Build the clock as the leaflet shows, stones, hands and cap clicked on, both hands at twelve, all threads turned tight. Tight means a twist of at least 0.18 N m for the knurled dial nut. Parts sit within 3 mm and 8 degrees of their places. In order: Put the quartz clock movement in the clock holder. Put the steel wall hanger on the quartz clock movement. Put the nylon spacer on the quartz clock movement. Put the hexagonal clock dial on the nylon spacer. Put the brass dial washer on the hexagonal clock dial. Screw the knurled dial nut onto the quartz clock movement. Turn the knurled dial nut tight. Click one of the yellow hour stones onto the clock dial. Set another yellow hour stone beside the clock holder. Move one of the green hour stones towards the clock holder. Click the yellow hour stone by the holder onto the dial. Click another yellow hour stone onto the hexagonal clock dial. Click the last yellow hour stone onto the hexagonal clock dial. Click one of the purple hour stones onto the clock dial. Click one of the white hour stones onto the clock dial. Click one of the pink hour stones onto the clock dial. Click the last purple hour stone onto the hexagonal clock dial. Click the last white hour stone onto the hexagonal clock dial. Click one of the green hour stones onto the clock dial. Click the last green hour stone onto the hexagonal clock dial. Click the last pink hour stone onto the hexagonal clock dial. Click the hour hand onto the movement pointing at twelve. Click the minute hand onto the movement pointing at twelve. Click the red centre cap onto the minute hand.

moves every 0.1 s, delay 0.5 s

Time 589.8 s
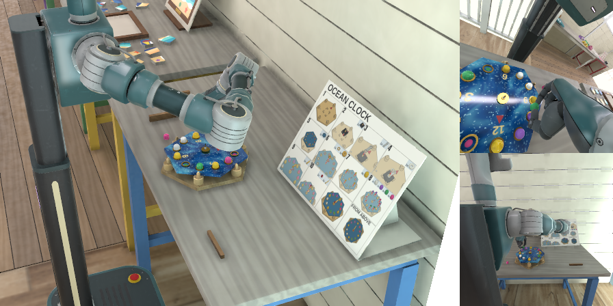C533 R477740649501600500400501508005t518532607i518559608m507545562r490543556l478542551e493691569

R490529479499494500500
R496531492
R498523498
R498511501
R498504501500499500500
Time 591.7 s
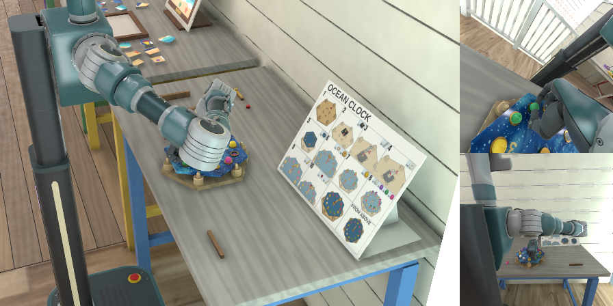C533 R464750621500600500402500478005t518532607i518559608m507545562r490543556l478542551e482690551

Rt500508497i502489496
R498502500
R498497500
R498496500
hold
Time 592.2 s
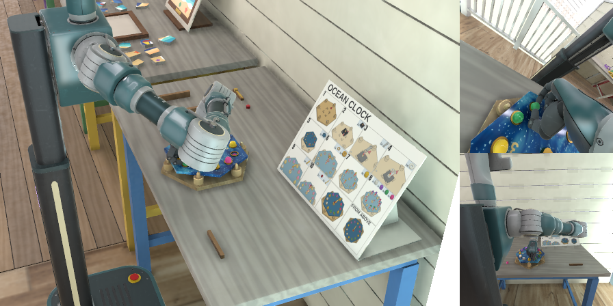C533 R464752621500600500402500478006t518532605i518560607m507545562r490543556l478542551e482691551

Rt501505497i502492496
Rt501507496i502491495
Ri502490494
R499499500t500504498i500495497
R499499500500501500500t499500500i499500500
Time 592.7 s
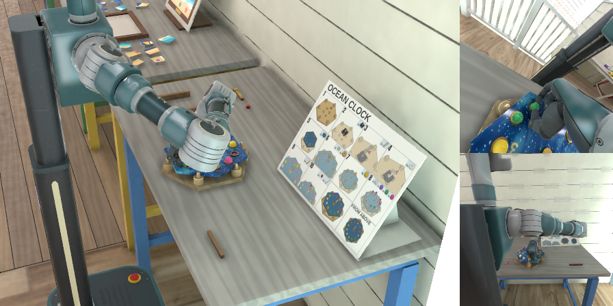C533 R464751621500600500402500478005t518532607i519560609m507545562r490543556l478542551e482691551

Rt500499500i500501500
Rt500498500i500502500
R498493502t500497499i500502499
R498483503t500497499i500503499
R494480515t499492501i499509499m500499504r500499502l500499503
R488487533500503500500t499492500i499510499m500499506r500498506e518504525
R482496548500504500500t499495500r500499505l501498506e524512540
R480499553500505500500i499503500m499500506l501499503e523515546
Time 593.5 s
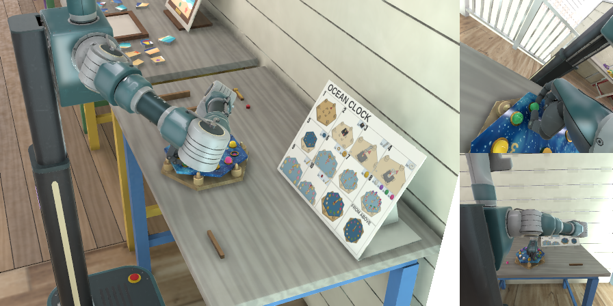C533 R464751620500600500402500479008t518530607i518562609m507545562r490543556l478542551e482690551

R479499553500505500500m499500506r500500502e520515548
R479499552500506500500m500499505r500500502l500500502
R480499552500505500500
R480499552501505500500r500500502
R480501551501505500500r500500502l501500502
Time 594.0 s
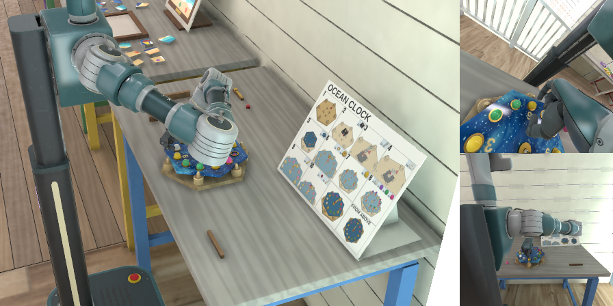C533 R460745634500600500402500483022t517521607i517572607m507544568r490541561l478540555e491693565

R481505546501505500500
R486512535r500499501
R492520520501502499500e497509519
R496519508r500499501
R498511502
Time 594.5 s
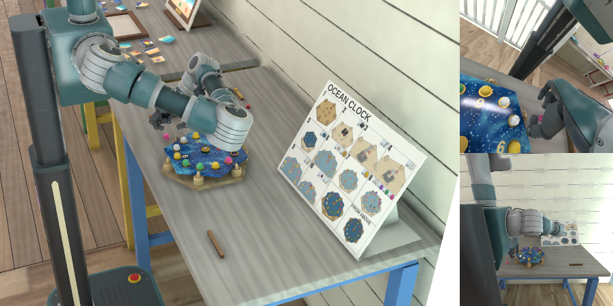C533 R450744660500600500400500491021t516521607i517572608m506543574r490541564l478540558e497700592

hold
R499500501500500500500
hold
hold
hold
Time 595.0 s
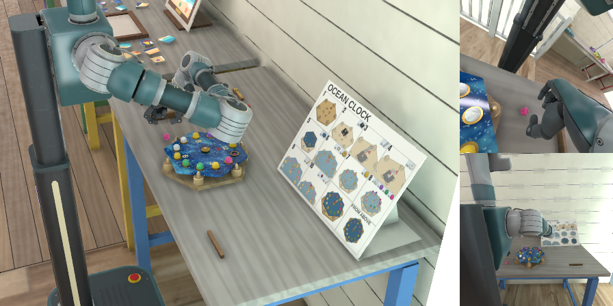C533 R445751672500600500400500496021t516521607i517572608m506543574r490540566l479540559e496705601

hold
R500507499t501505500i501495500
R501514499
R501520499i501495500
R500520500i500495500
R499516500t500501500i500495500
R499511500t500502500i500495500
R499506500t500503500i501495500
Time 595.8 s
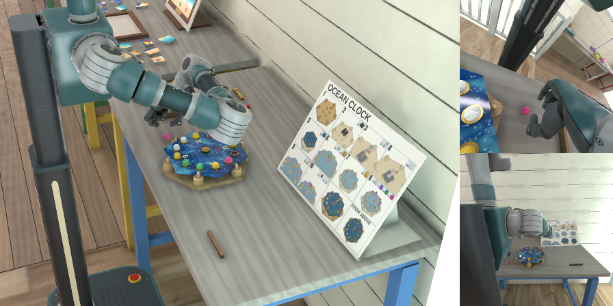C533 R445755672500600500400500496015t517525607i517568608m506543574r490540566l479540559e495706601

R499503500t500504500i501495500
Rt500504500i501495500
Rt500500499i500499500
Rt500502498i500497498m500500499r500500499l500500499
Rt501506497i501494496m500500497r500500497l500500497
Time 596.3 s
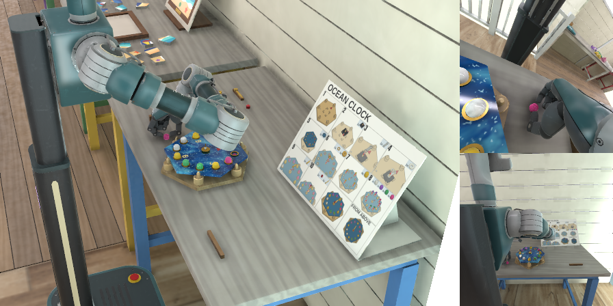C533 R446761672500600500400500496009t517528607i518562608m507543574r490540566l479540559e494709600

Rt501509496i501492495
Rm500500497r500500497
Rt501509496i502490495m500500497r500500497l501501498
R499498501m500500497l501501498
R499489501i502489495m500500497r500500497l501501498
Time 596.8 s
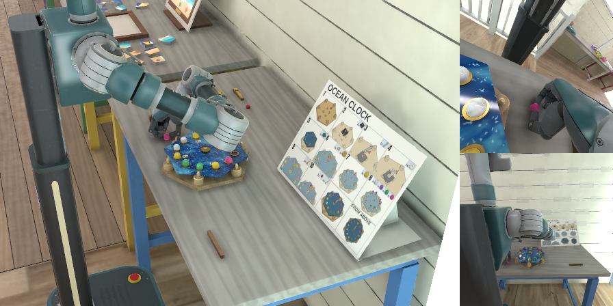C533 R446761672500600500400500496005t517531606i518559608m507543573r490540565l479540558e494709600

R499476501m500500497r500501497l500500498
R501460500500501500500
R505452496500503500500t500508496m500500497r500501497l500500498e511475493
R519461487500509500500
R532477477500516500500
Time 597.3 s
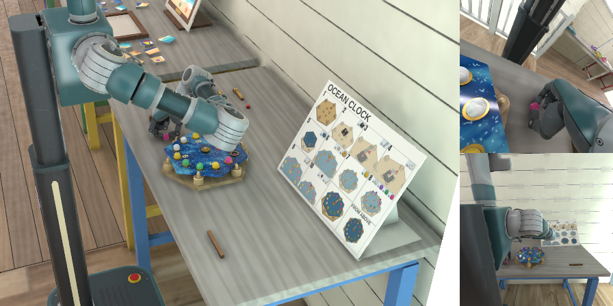C533 R446760672500600500400500496004t518532606i518560608m507543568r490540561l479541555e494708600

R541492470499520501500i502489494m500501499r500501499l500501499
R543500468499521500500
R543504469499520500500
R543505470500520499500m500501499r500501499
R543505470500520500500
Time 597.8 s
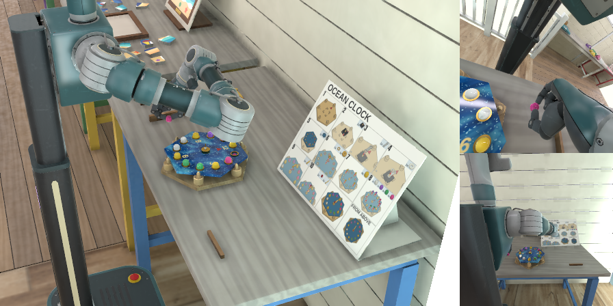C533 R453742667500600501400500507004t518532607i518559608m507543564r490541557l479541552e497699591

R543504469500521500500
R543504469500521499500e482485464
R542504469500520499500
R540504471499519499500
R536505474499517500500
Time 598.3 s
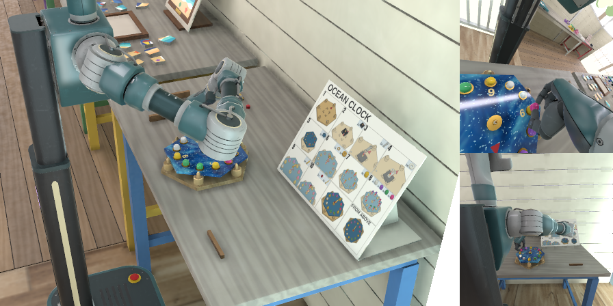C533 R475743652500600500409500542005t518532607i518559608m507545563r490542556l478542551e490694565

R525509482500512500500
R513512490500506499500
R503510497500502499500
hold
hold
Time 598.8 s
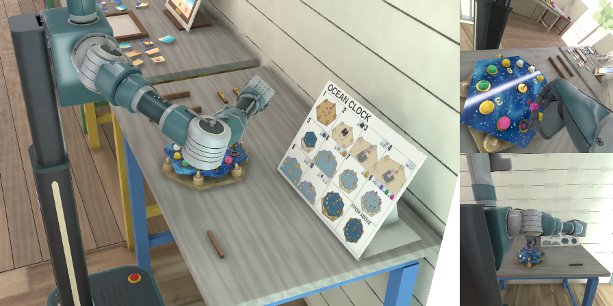C533 R496745637500600500428500570005t517532607i518559608m507545562r490542556l478542551e482689550

hold
hold
hold
hold
R499500501
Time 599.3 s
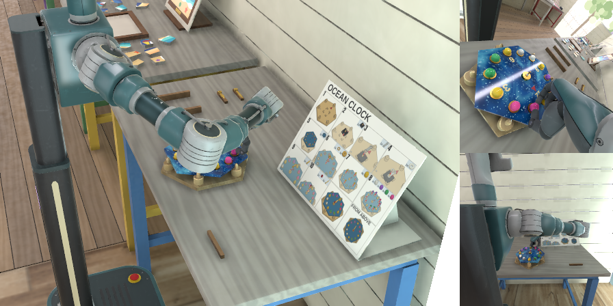C533 R500749634500600500432500574005t517532607i518559608m507545562r490542556l478542551e480689549

R500500502
R500502502
R499504501
R498506500
R498507500
R499508500
R499511500
hold
R498508500
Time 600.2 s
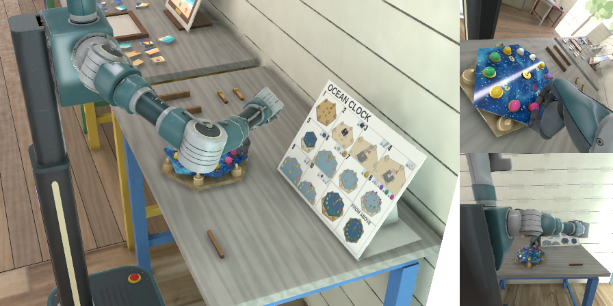C533 R500750635500600501432500574005t517532607i518559608m507545562r490542556l478542551e481690549

R498502500
R498497500
R498497500
R498497500
hold
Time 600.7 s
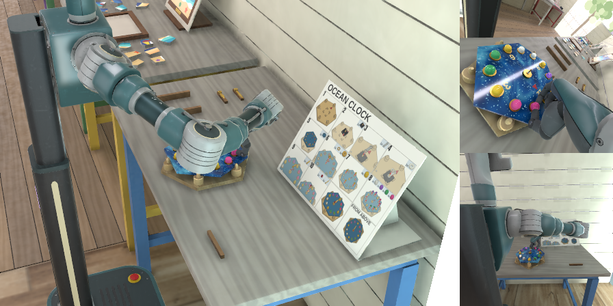C533 R500751635500600501432500574005t518532606i518560607m507545562r490542556l478542551e481690550

hold
hold
R499499501500501500500t500504497i501495497
Rt500500499i500499500
Rt500499500i500501500
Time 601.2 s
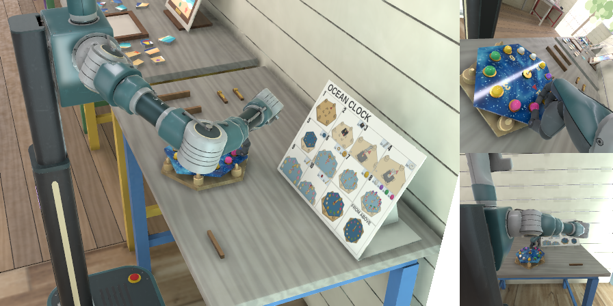C533 R500751635500600500432500574005t518532607i518559609m507545562r490542556l478542551e481690549

R498497501t500498500i500502500
R498488503t500497500i500502499
R498480507500503500500t500497500i500503500
R497484519500509500500t499494500i499508500m500499504r500500503l501498502
R495493532500515500500t500496500i499507500m500498507r500499504l501498503e508500509
R494500540500519500500i499504499m500499508r500498507l500498506
R495501541500520500500m500500506
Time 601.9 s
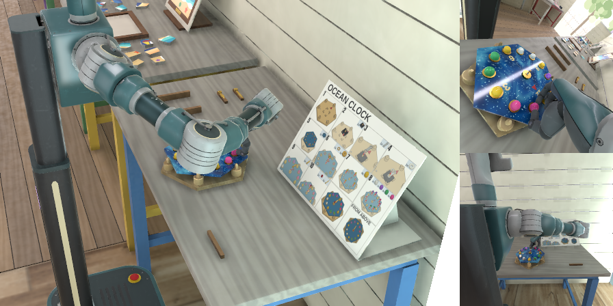C533 R500750635500600500433500574008t517530607i518561609m507545562r490542556l478542551e481690549

R494501540500520500500m500500505r500500504l500499503
R494501540500520499500r500500502l501500502
R494501540501520499500r500500502
R494501541501520499500l500500502
R494501541500520500500r500500502l500500501
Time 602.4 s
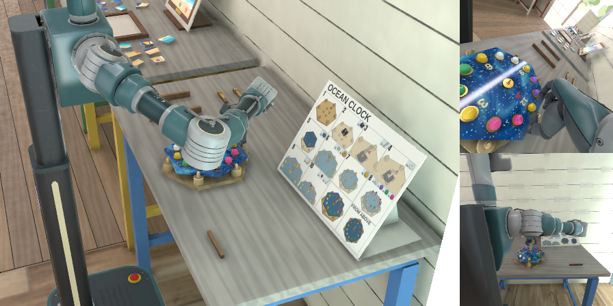C533 R498745648500600500450500587016t517525607i517569608m507543570r490541562l478539556e485690554

R494501541500520500500
R494501540500520499500
R494501540501520499500e510510533
R493501540501520499500
R494501540500520500500
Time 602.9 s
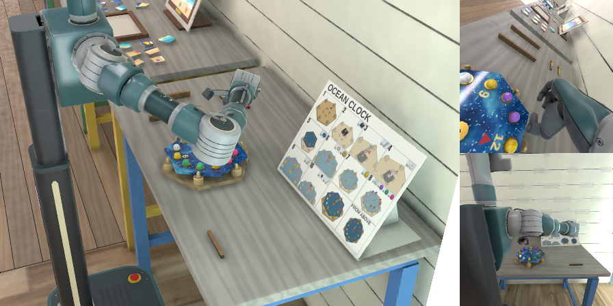C533 R496746667500600500483500599016t517525607i517568608m507543574r490541565l479539559e490694565

R494501540500521500500
R494501540500521499500
R493501540500520499500
R493501540500520499500
R494501540500520500500
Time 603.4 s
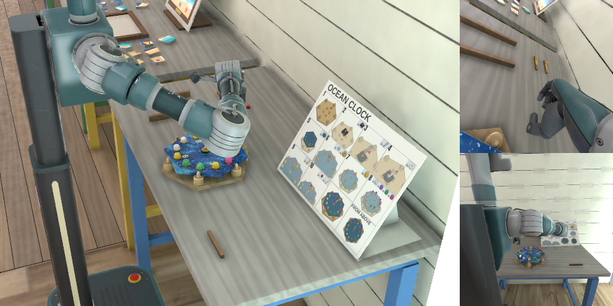C533 R493747687500600500517500599016t517525607i517568608m507543574r490541566l479539559e495700583

R494502540500520499500e493507550
R494501540500520499500e491504550
R493501540500520499500
R493501539500520500500
R493501539500519499500
